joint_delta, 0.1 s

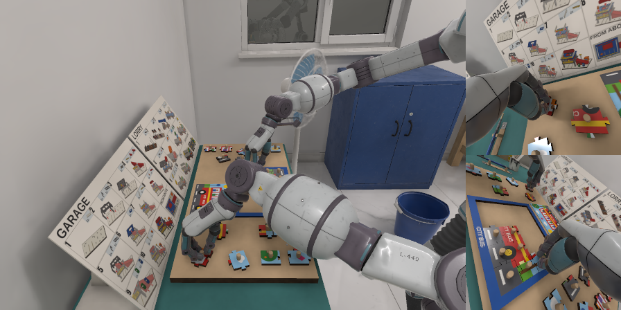R joints 60 50 -64 94 69 -44 -10, 710 -197 849, 3 3 -100, 69 73 4, 0, tips 21 47 153, 34 69 155, 9 67 154. L joints 56 30 -49 83 14 -79 67, 827 235 850, 3 2 -100, -88 -48 -4, 1, tips 21 -47 153, 33 -67 154, 9 -69 154. Torso joints 538. Base. Camera 648 749 1451, 14 -86 -50, -99 -15 -3

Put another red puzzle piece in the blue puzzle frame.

R500500500501499500500500t500503499i499497499m500499500 L500500500500500500500499t500497499i500501499m500501499 B500500500
